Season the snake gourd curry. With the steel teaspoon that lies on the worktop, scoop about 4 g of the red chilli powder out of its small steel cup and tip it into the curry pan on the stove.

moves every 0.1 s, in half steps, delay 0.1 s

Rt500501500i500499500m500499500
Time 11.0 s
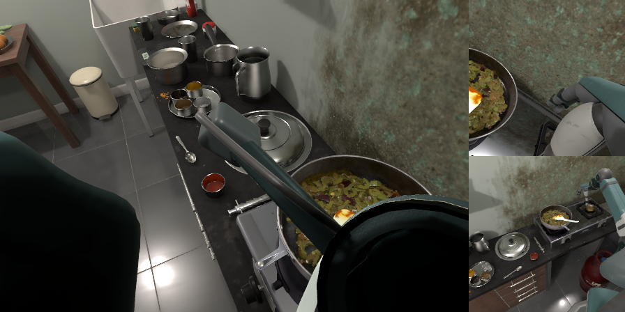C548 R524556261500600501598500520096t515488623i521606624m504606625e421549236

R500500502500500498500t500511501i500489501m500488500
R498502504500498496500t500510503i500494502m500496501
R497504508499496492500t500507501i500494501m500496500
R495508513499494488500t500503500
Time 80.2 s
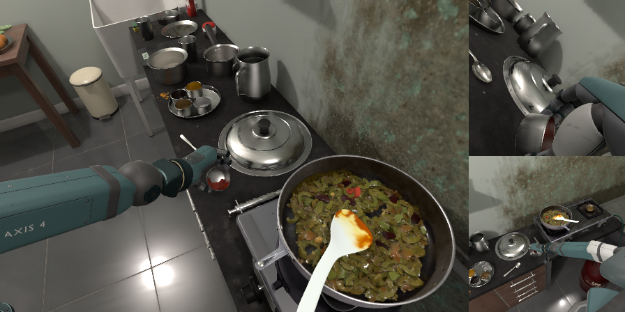C548 R474628350522596518557473578051t514513624i521578625m504579625e399544257

R510492497516522520500
R507492495516522520500
R507492495516524520500
R507492495516524520500
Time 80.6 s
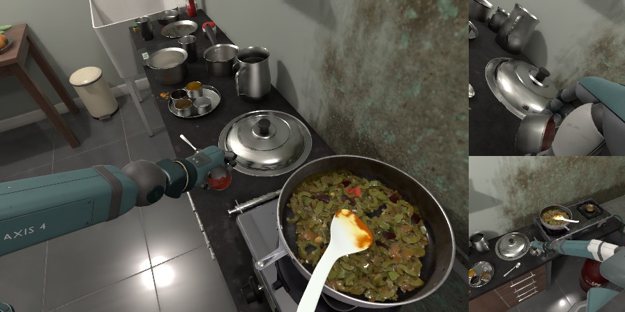C548 R476626350511596527573474563051t514513624i521578625m504579625e400543257

R507492495516524520500
R507492495516524520500t502521497i500486498
R509492493516524520500
R509494493516524520500
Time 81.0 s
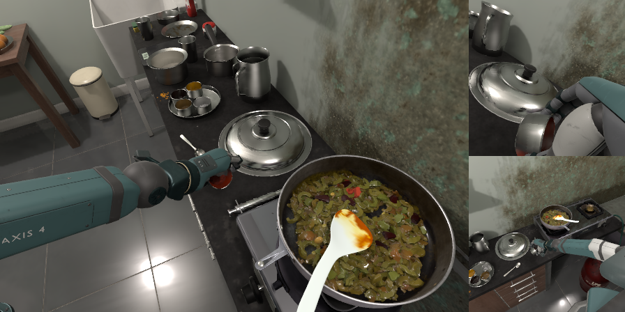C548 R477625350502593538586480546051t514513624i521578626m504579625e400543256

R507494495516524520500
R506492495516524520500
R506492495516522520500
R507492493516524520500
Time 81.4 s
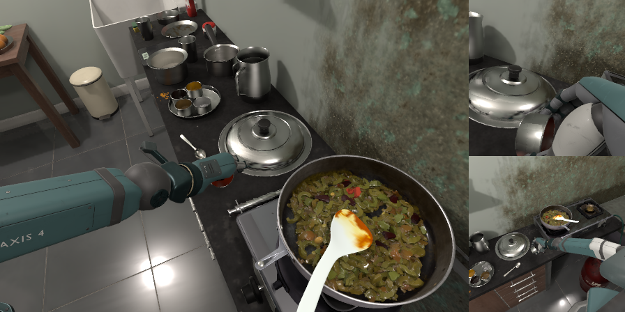C548 R478623349495586551596491526051t514513624i521578626m504579625e400543255

R507494493516524520500
R505494493516524518500
R506494495516522518500t503521497m499493499
R506494495516520514500
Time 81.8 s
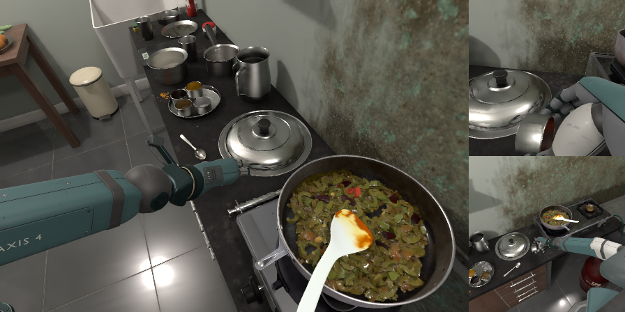C548 R479621348492579561599501511051t514513624i521578626m504579625e400543254

R504494496515514506500
R502496496514506496500
R500498496510498485500
R498500498509492475500
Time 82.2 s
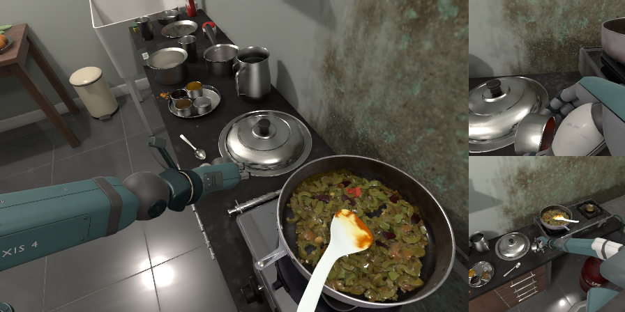C548 R480620348496572569600503503051t515513624i521578626m503579625e399542253

R496500498507490471500
R496500498506490467500
R496502498506490465500
R496502498506490465500
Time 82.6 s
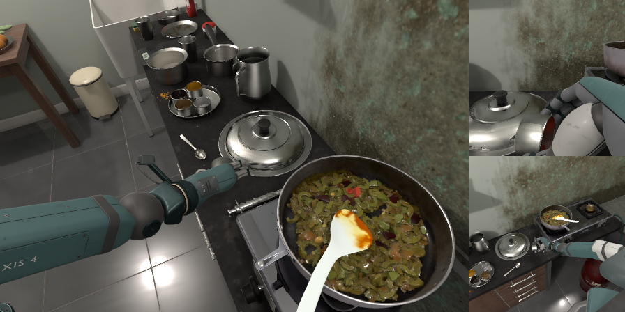C548 R480620348508567573597477511051t516513624i521578626m503579625e399542253

R496502500504492467500
R496502500504492467500
R496502500506494465500
R496502498506494465500
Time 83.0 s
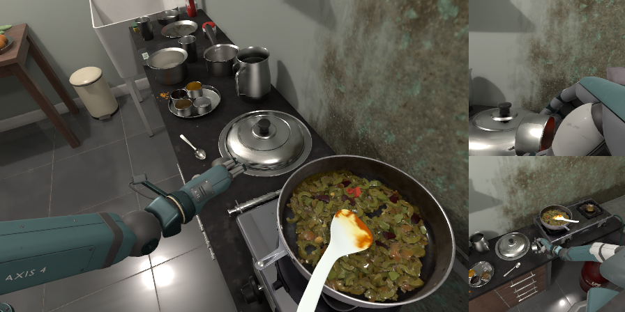C548 R480620348518563576589456515051t516513624i521578626m503579625e400543254

R496504500504496465500
R496504500504496465500
R496504500506498465500
R496502498506500465500
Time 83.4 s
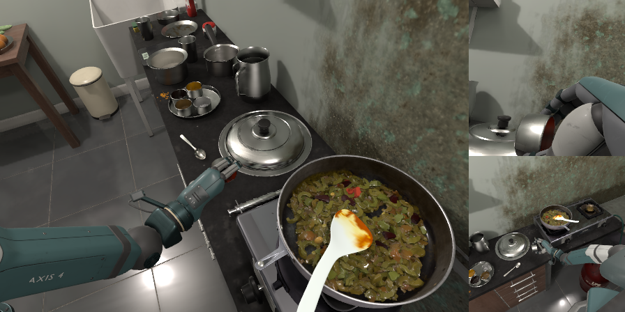C548 R479621348531554578574434515051t516513624i521578626m503579625e404546258

R494504501504500465500
R494504501504502465500t500521497m501493499
R496504500506502465500
R496504500506504465500
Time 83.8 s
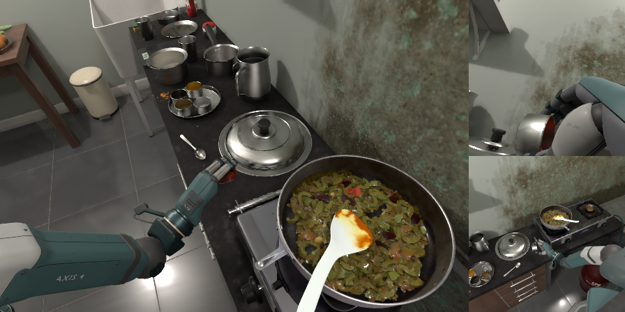C548 R479621348544541580554417513051t515513624i521578626m504579626e408550263

R496504500504504467500
R498504500505504475500
R498502502503502488500
R500500502500500500500
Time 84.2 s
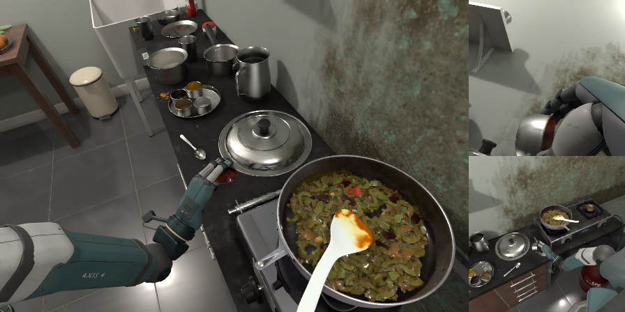C548 R479621348554528580536407509051t514513624i521578626m504579626e413556268

R500496500496498517500
R502494498493496529500
R502494500494496533500
R504494500494498535500
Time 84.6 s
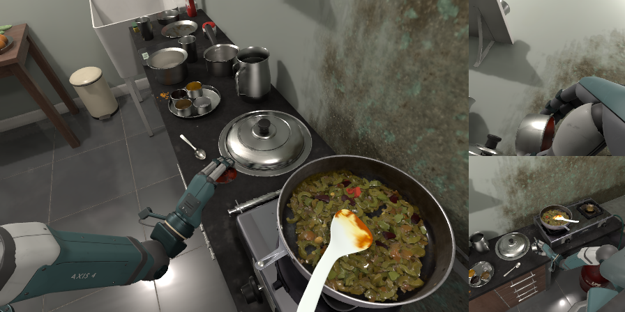C548 R479621348548538579548413512051t514513624i521578626m504579626e411554266

R504496500494498535500
R504494498494500535500
R504496500492500535500
R504494500492502535500t502521497
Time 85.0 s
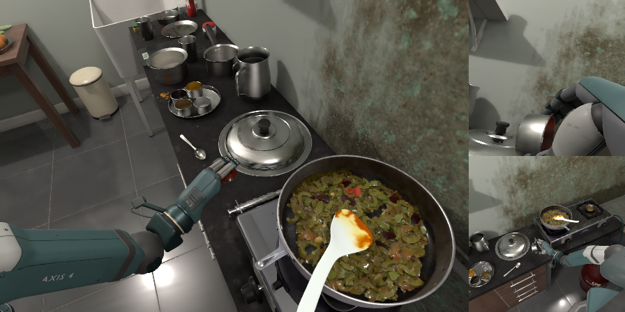C548 R479621348533554578571432517051t514513624i521578626m504579626e404546259

R504496498494502531500
R504496498495502527500
R502498500496502519500
R502498500497502512500
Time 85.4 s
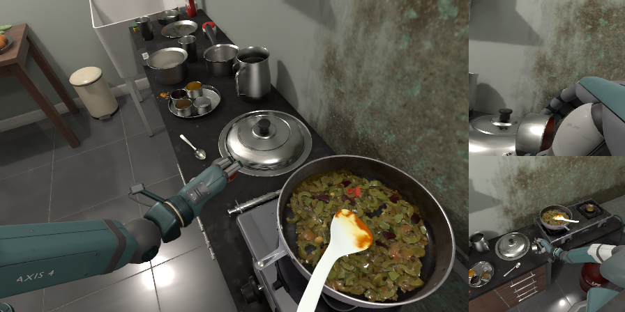C548 R479620348524562575583446518051t515513624i521578626m504579626e402544256

hold
hold
hold
hold
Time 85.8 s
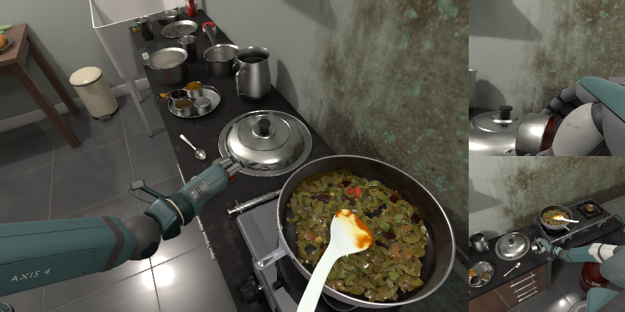C548 R479620348522563575585450518051t515513624i521578626m504579626e401543255

hold
hold
hold
R498500500498500498500
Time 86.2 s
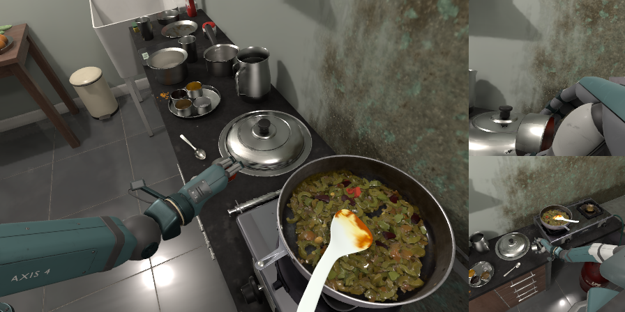C548 R480620348522563575585450518051t515513624i521578626m504579626e401543255

R498500500493498495500
R496502502487496491500t503521497
R494504505481494488500
R493506505476492485500
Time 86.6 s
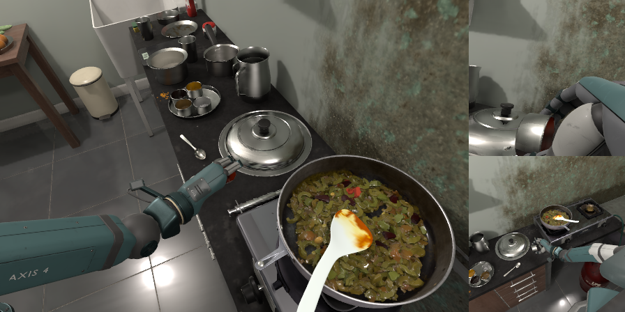C548 R479621348523567571582447523051t515513624i521578626m504579626e401543255

R493506505474490483500
R493506505472490483500
R491506505472488483500
R491508505474488483500
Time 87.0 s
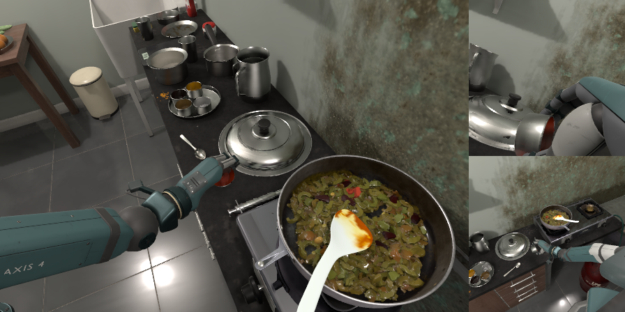C548 R478623349527577558573444540051t516513624i521578626m504579626e399543255

R493508505474488483500
R493508505474486481500
R491506505474486481500
R491508505474486483500
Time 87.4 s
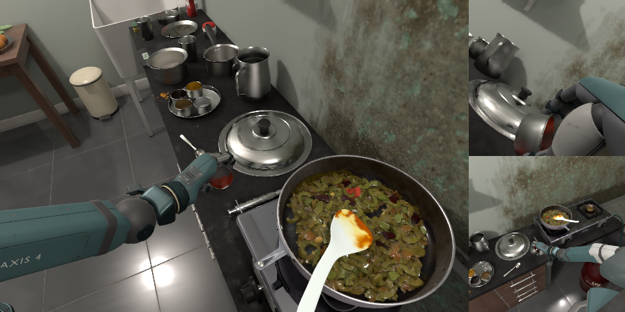C548 R476625349534583544559445559051t516513624i521578626m504579626e398542255

R493508507474486483500
R493508507474484483500
R491510505476484483500
R490510503476484483500
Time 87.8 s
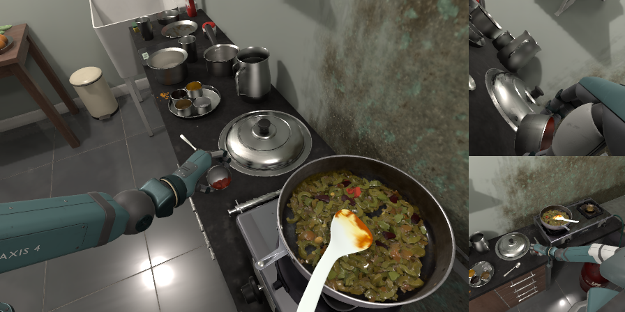C548 R475627350541586531544451575051t516513624i521578626m504579626e398543256

R492510503476484483500
R493508505476484483500t500521496
R491510505476482483500
R491510505476482483500
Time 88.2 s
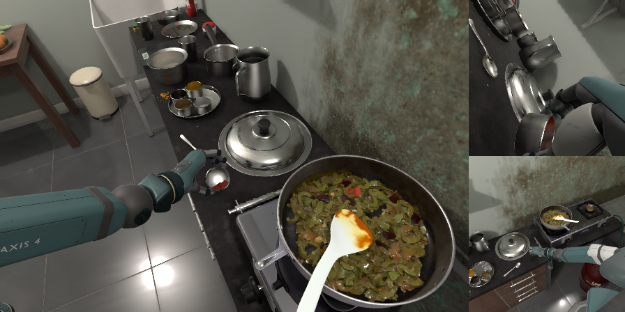C548 R473629351549584521528461588051t515513624i521578626m504579626e398543257

R490510503476482483500
R492510503476482483500
R492510503476482483500
R490512503478482482500
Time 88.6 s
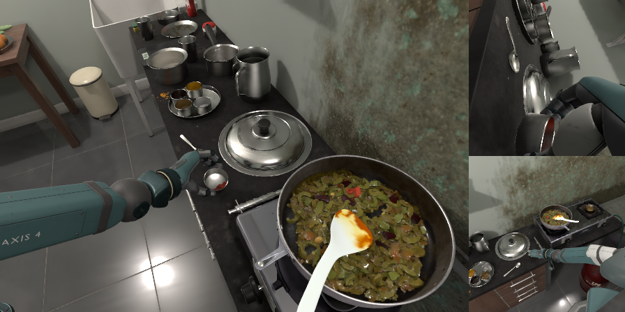C548 R472631351557581514514473595051t515513624i521578626m504579626e397543258

R490510503478480482500
R492510501478480482500
R492512501478482484500
R492514501480484486500
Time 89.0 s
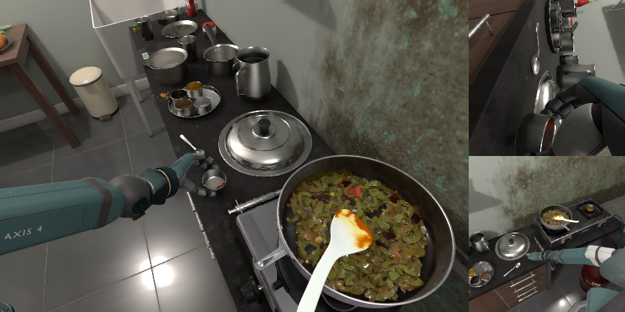C548 R471634351565575510497489599051t515513624i521578626m504579626e397544259

R494514503485486490500
R496516502491490493500
R498516500496494496500
R498514498498498498500
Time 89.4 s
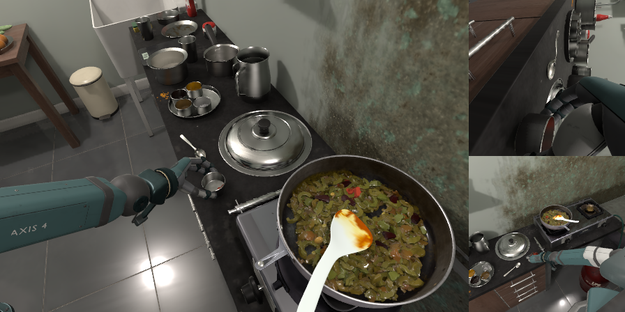C548 R470637351570571509488499599051t515513624i521578626m504579626e398545261

R500508500
R500504500
hold
hold
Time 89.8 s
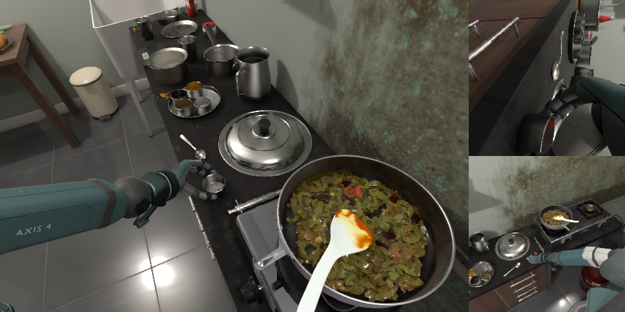C548 R470638351570571509488500599051t515513624i521578626m504579626e398545262

Rt501512499i500492499m500496499
Rt500501500i500499500m500499500
Rt500498500i500502500m500502500
Rt500496500i500504500m500504500
Rt500492500i500510500m500510500
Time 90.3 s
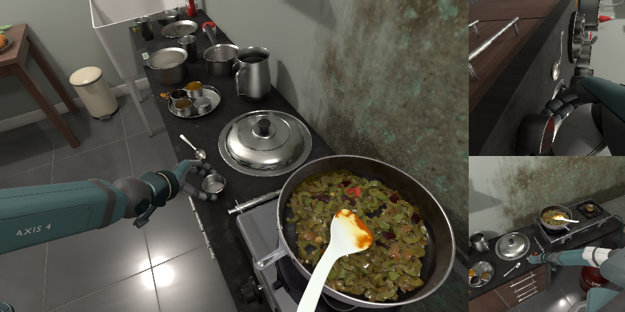C548 R470638351570571509488500599054t515511624i521579626m504580626e398545262

Rt500489500i500513500m500511500
Rt500493500i500509500
Rt500498500m500503499
hold
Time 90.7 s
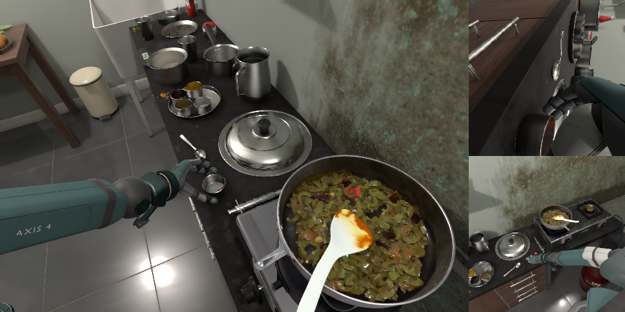C548 R470639351570571509488500599076t515501624i522592626m504592626e398545262

hold
R498492500t500503500m500499500
R494480499t500507500i499497500m500498500
R492464499t500503500i499500500m500499500
R488454503500500502500t500499500i500499500
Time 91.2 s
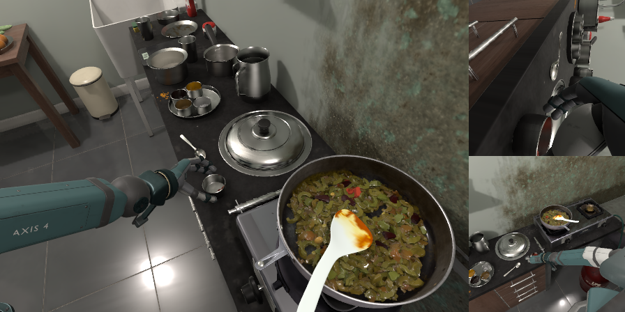C548 R469636351570571509487500599069t515506624i521590626m504590625e397544260

R487452514501502508500
R485456524502506514500
R484470536504508520500
R483486546505512526500
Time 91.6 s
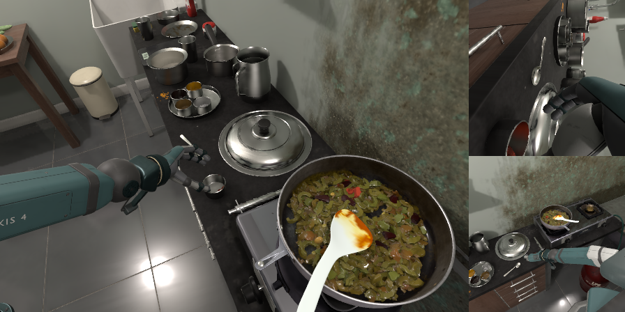C548 R467627354566575509489498599071t515504624i521590626m504590625e395542258

R482498554505514530500
R482502556505516530500
R482502556505516530500
R480504557503518528500
